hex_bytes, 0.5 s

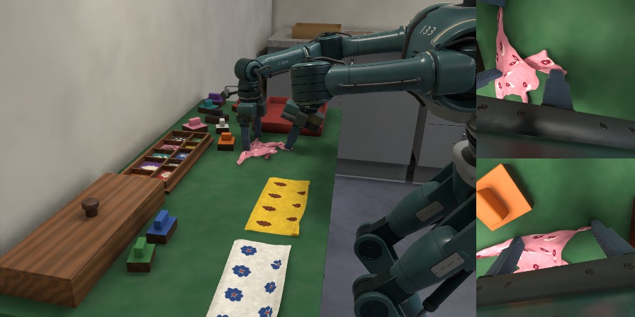R 43 476 1244, 7 100 -3, 32 0 95, 104. L 148 475 1201, -34 94 8, 91 35 -22, 0. Base. Camera 490, 0 40 92, 100 0 0

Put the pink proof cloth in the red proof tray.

8008008008008008000E290784A7CB800800800F85800800800
